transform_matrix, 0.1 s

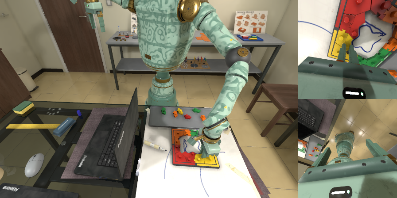R 386 -145 1207, 0 0 -100, 0 -100 0, 110. L 327 591 777, 0 0 -100, -60 -80 0, 11. Base. Camera 734 708 1390, -49 -60 -63, -76 65 -3
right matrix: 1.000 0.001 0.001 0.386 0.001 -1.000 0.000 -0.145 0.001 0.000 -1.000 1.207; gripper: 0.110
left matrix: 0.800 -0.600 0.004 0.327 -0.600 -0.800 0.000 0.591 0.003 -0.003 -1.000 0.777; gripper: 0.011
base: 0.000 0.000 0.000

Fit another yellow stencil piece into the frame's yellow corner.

right matrix: 1.000 0.000 0.000 0.386 0.000 -1.000 -0.001 -0.144 0.000 0.001 -1.000 1.207
left matrix: 0.799 -0.601 0.006 0.327 -0.601 -0.799 0.000 0.591 0.005 -0.003 -1.000 0.774; gripper: 0.026
